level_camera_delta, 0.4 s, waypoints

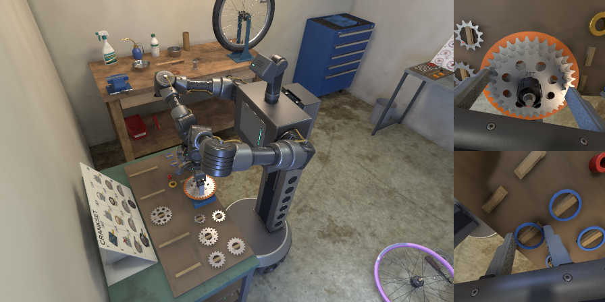R -154 1016 975, 0 100 0, -100 0 0, 41. L -92 937 790, 0 100 0, -34 0 94, 110. Base. Camera 1905, 3 68 73, 100 -4 0

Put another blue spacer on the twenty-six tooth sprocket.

R521433445500500500488 L442463458500499500500 B500500500
